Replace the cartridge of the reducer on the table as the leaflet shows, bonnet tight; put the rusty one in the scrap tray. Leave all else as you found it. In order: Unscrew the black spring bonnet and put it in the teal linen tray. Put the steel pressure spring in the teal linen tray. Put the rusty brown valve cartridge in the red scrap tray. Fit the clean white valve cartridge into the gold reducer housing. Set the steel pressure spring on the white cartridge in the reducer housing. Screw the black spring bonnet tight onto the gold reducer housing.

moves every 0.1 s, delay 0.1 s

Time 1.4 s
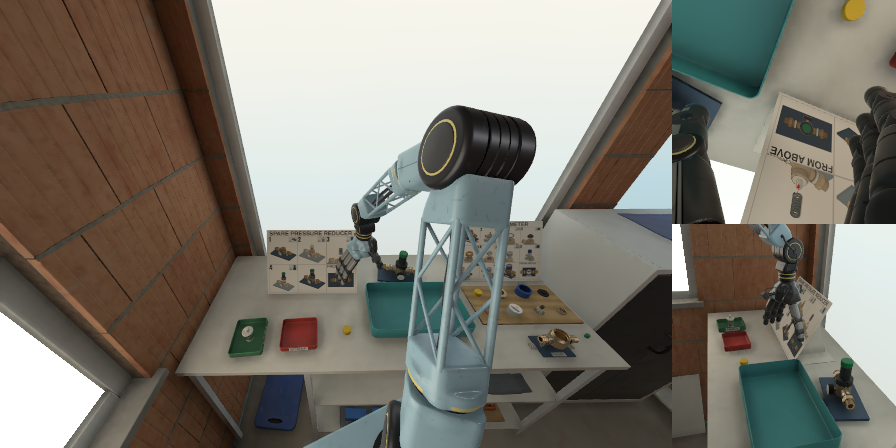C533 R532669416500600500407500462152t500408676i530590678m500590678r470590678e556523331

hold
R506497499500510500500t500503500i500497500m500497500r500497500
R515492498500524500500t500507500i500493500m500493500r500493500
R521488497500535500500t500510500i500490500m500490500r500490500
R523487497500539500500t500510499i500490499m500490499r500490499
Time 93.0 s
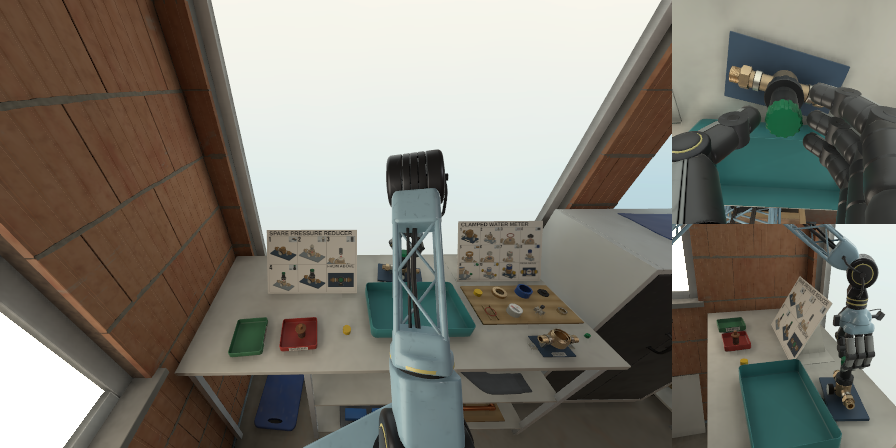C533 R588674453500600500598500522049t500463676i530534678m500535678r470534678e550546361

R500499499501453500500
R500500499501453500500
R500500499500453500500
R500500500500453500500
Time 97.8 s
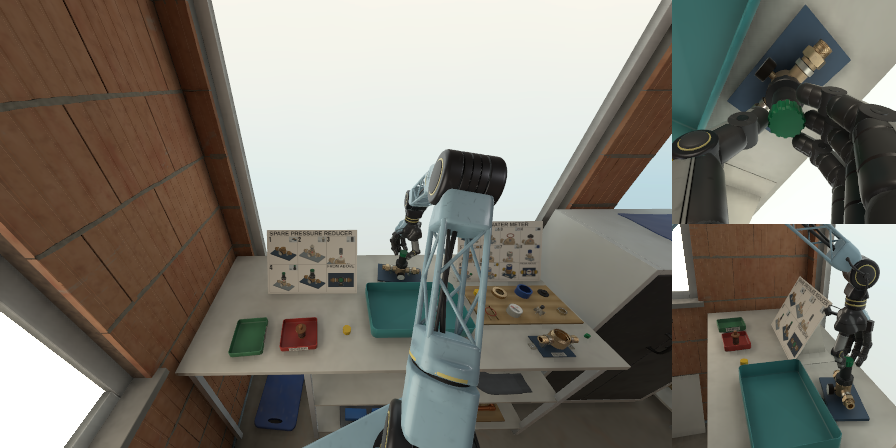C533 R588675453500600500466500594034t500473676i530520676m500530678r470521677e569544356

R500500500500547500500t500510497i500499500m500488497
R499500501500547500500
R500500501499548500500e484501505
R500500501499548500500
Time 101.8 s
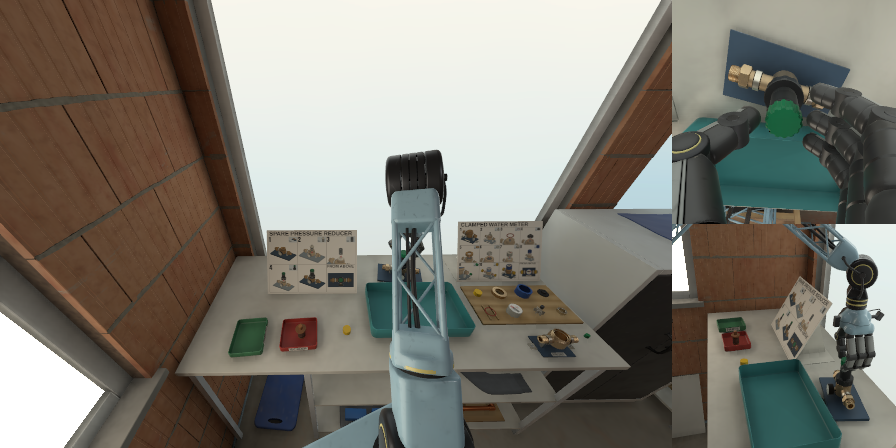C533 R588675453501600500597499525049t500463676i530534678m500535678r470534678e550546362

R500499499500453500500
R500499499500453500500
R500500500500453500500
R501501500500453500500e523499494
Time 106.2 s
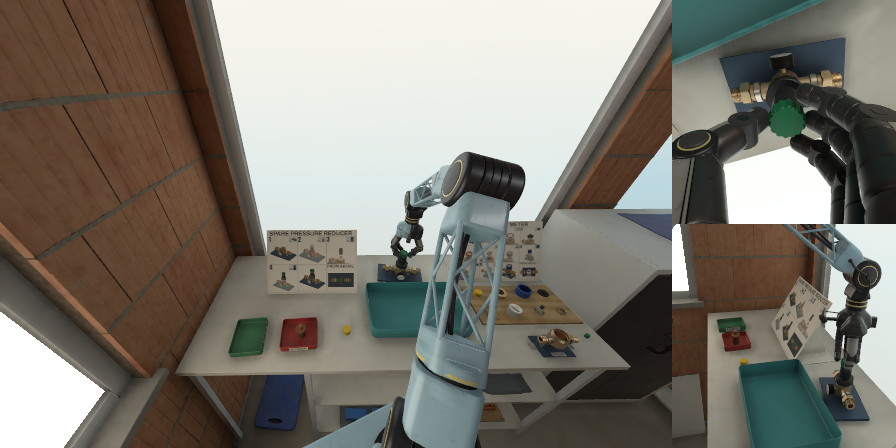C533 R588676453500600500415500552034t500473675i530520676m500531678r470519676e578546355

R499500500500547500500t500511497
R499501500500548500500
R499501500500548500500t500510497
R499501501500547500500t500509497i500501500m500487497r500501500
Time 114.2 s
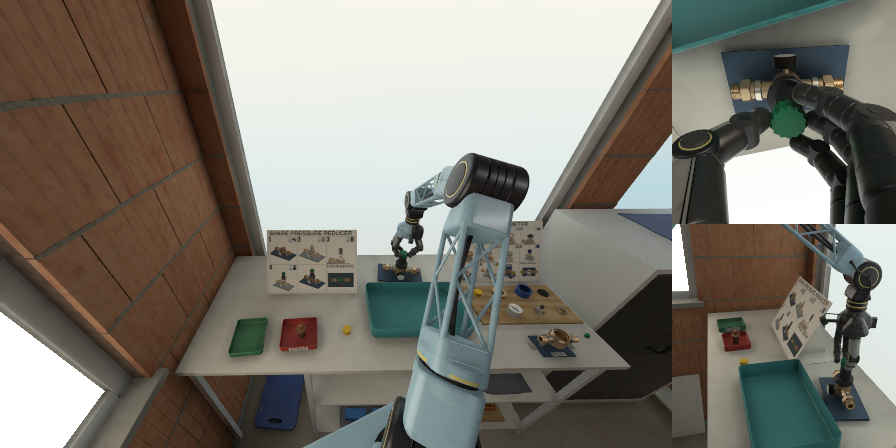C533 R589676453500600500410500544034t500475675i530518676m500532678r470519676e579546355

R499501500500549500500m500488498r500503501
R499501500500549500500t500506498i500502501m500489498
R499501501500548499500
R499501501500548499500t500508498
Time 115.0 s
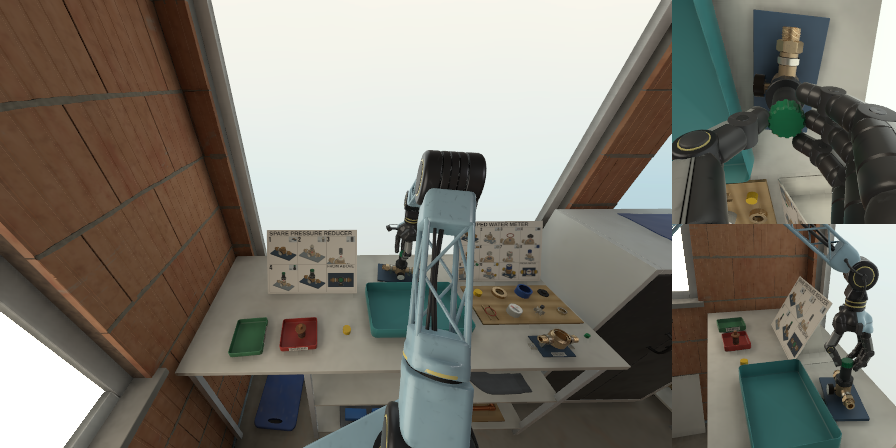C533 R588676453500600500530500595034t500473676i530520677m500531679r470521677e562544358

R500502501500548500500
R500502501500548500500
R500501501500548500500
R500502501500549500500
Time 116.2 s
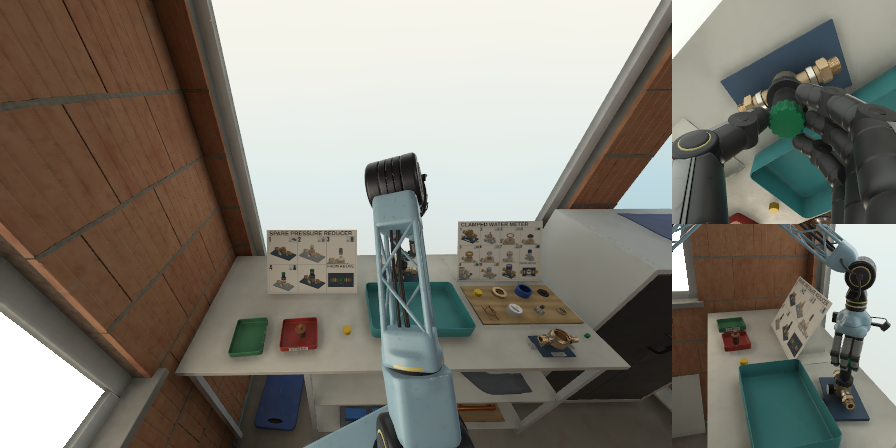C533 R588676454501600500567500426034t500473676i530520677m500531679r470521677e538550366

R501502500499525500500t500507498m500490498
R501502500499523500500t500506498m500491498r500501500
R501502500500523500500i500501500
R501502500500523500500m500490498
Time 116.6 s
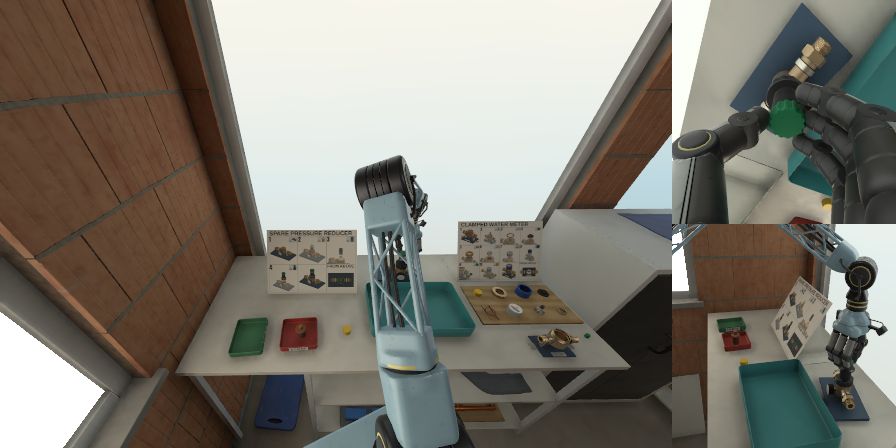C533 R588676454501600500536500407034t500474676i530520677m500531679r470522677e533552367

R501502500500524501500
R501502500500523501500t500508498i500499500r500499500
R501502500500517500500t500509497m500489497
Ri500499499
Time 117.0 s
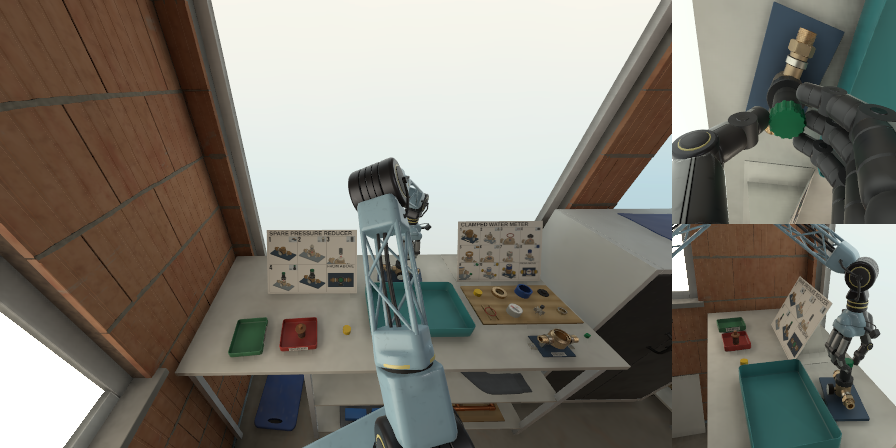C533 R588676454500600500506500400035t500473676i530520677m500531679r470522677e530554368

hold
Rt500508498
hold
Rt500503499m500495499
R499500499t500500499m500500501
Rt500499500i500501500m500501500r500501500
R499499500
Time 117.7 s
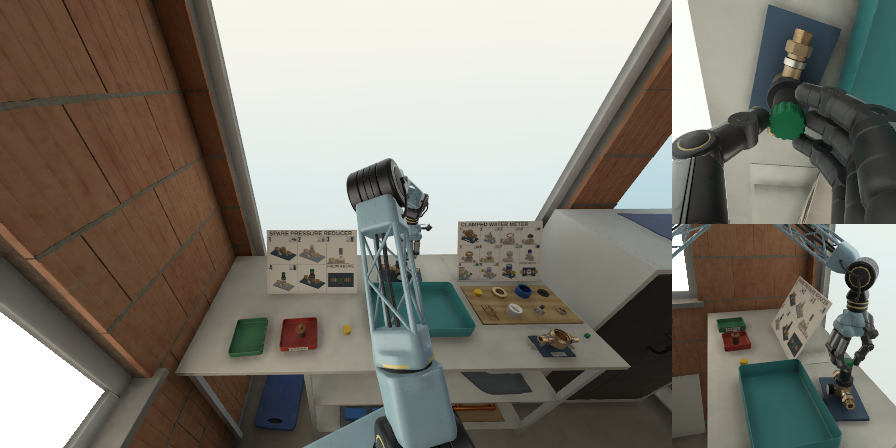C533 R588676454501600500505500400037t500472675i530520676m500533679r470521677e530554368

R499492500t500499500i500502500m500501499r500502500
R499482500t500498500i500503500m500502500r500503500
R500472499t500494500i500508501m500505500r500507501
R500465499t500491500i500513501m500508500r500512501
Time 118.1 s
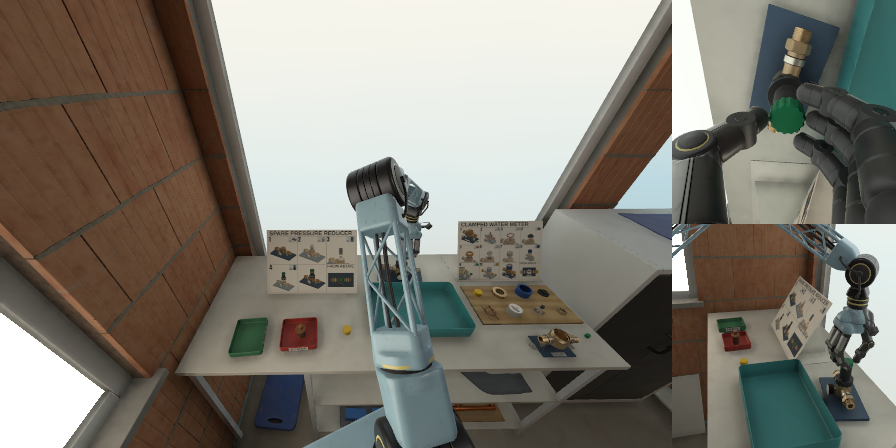C533 R588671454500600500505500400040t500471676i530522676m500534678r470524677e530552366

R500462500t500489500i500515501m500510499r500514500
R500461500t500488500i500515501m500510499r500514500
R500466500t500488500i500513501m500510500r500512500
R500472500m500506500
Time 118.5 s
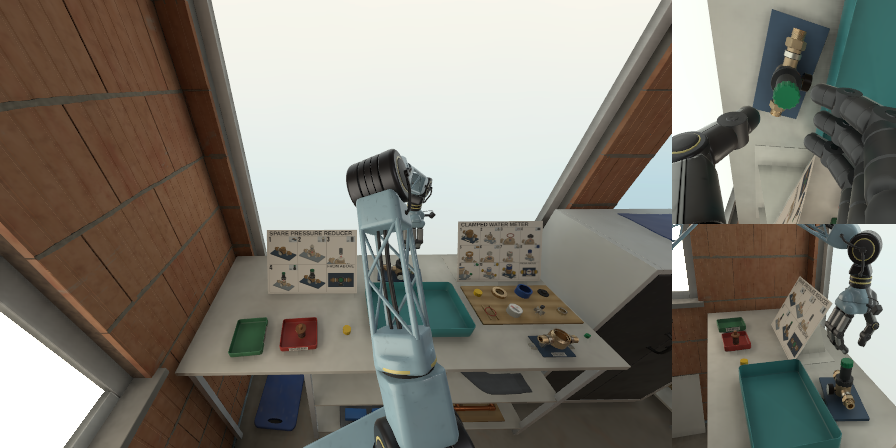C533 R588655454501600500505500400063t500459676i530539678m500545678r470539678e530546361

R500483500t500495500m500502500
Rm500499500
Rm500497500
Rm500497500
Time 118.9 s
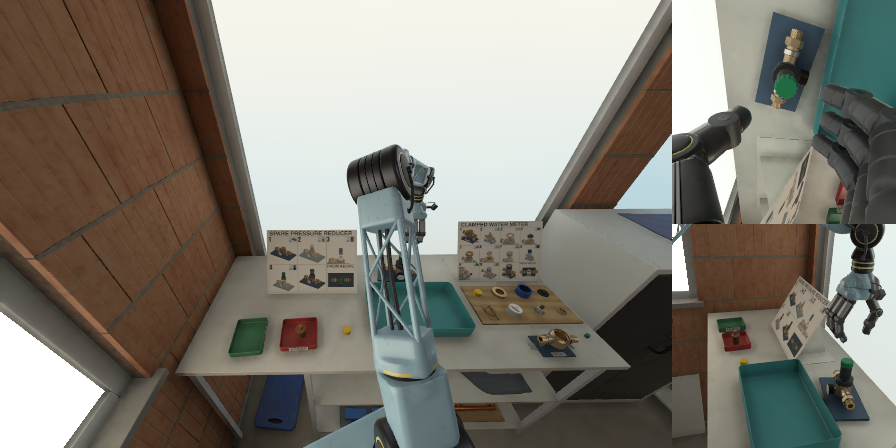C533 R588649454501600500505500400073t500453676i530545678m500549678r470545678e530545360

Rm500497500
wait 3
R500499499
hold
hold
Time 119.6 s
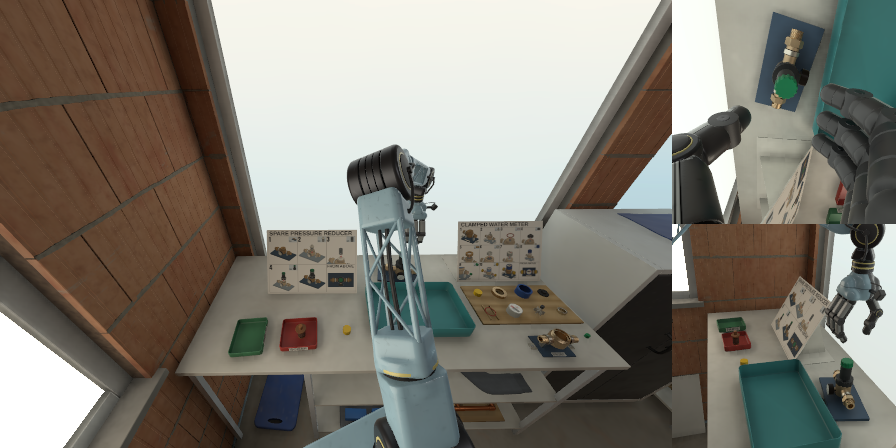C533 R588649454501600500505500400070t500453676i530545678m500546678r470545678e530545360

hold
hold
R500500500
hold
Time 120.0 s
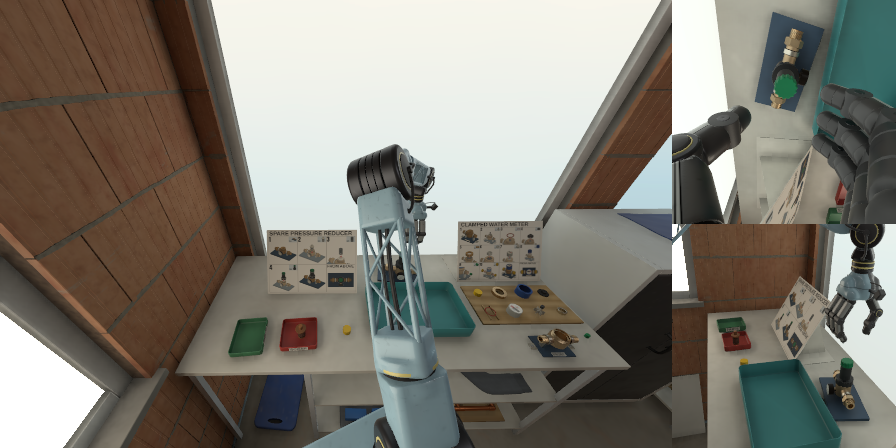C533 R588649454501600500505500400070t500453676i530545678m500546678r470545678e530545360

hold
hold
hold
hold
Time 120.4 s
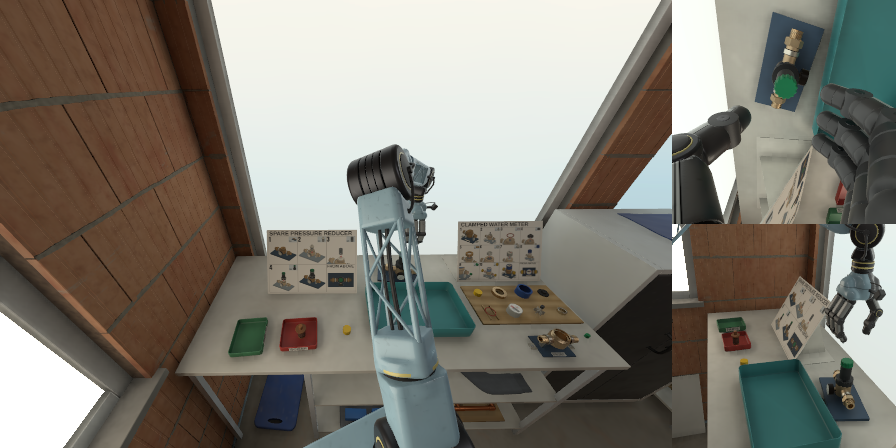C533 R588649454501600500505500400070t500453676i530545678m500546678r470545678e530545360

done
